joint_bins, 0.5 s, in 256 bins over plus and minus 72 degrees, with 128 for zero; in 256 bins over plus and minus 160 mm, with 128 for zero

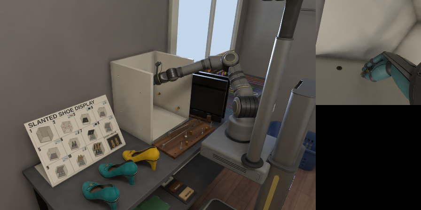R joints 48 52 72 100 75 -6 1, 640 160 304, 46 89 1, 66 -33 -67, 2, tips 12 32 104, 20 44 105, 5 50 105. Torso joints 574. Base. Camera -232 986 773, 58 -68 -45, -76 -65 2

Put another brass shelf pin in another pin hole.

105 133 96 89 102 175 135 0 128 128 128 128 128 128 128 128 128 128 128 128 128
